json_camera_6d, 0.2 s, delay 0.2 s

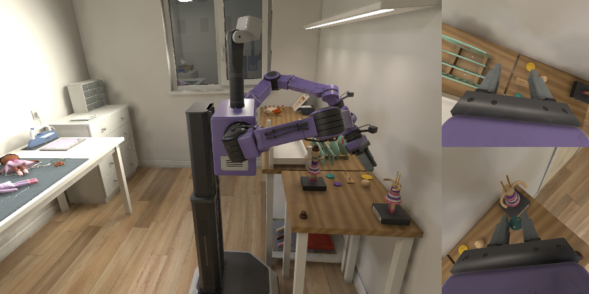R 603 76 1064, 46 88 -10, -71 29 -64, 29. L 672 -116 1381, 61 72 33, 7 36 -93, 59. Base. Camera 1482, -5 -93 -37
{"right": {"position": [0.603, 0.076, 1.064], "rotation": [0.536, -0.369, -0.759, -0.708, 0.293, -0.642], "gripper": 0.029}, "left": {"position": [0.672, -0.116, 1.381], "rotation": [0.787, -0.594, -0.169, 0.072, 0.360, -0.930], "gripper": 0.059}, "base": [0.000, 0.000, 0.000]}

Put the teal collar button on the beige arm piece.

{"right": {"position": [0.656, 0.065, 1.018], "rotation": [0.354, -0.316, -0.880, -0.875, 0.220, -0.431], "gripper": 0.000}, "left": {"position": [0.672, -0.116, 1.381], "rotation": [0.787, -0.594, -0.169, 0.071, 0.360, -0.930], "gripper": 0.059}, "base": [0.000, 0.000, 0.000]}
